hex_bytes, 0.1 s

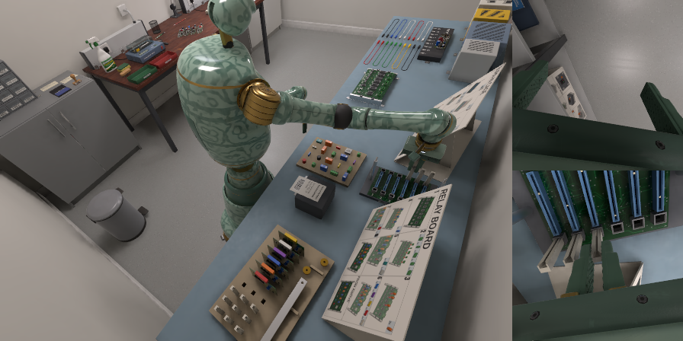R 453 781 586, 0 100 0, -83 0 55, 11. L 96 991 1122, 0 100 0, -43 0 90, 110. Base. Camera 1697, -12 77 63, 99 15 0

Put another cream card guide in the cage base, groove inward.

7FE8047FE8007F47FDCCD800800800800800800000800800800
